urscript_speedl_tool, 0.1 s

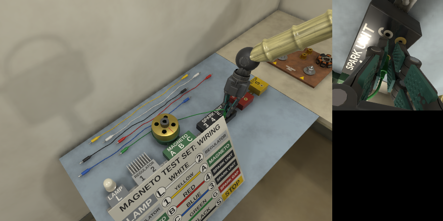R 208 784 565, -23 92 -32, 82 1 -57, 11. Camera 1626, -5 81 59, 100 7 0

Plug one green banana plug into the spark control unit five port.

speedl(in_tool([0.001, 0.003, -0.001, 0.00, 0.00, 0.00]), a=5)
rq_move(205)
